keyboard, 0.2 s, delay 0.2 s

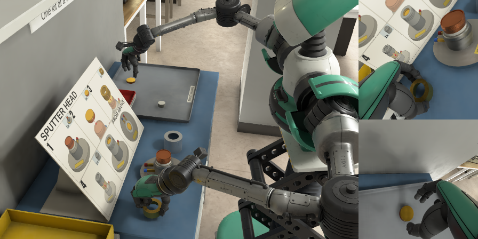R -179 740 1375, 0 100 1, -57 -1 82, 52, tips 15 13 124, 24 80 125, 6 80 125, -10 40 66, -22 39 59. L -47 760 663, 0 100 -1, 84 0 -54, 44, tips 15 -18 124, 24 -76 125, 7 -76 125, -10 -43 56, -22 -42 51. Base. Camera 1643, 2 58 81, 100 -3 0

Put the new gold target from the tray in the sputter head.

R> f15 s1 x6 index 1 0 0 middle 0 -1 0 ring 1 0 0 L> x15
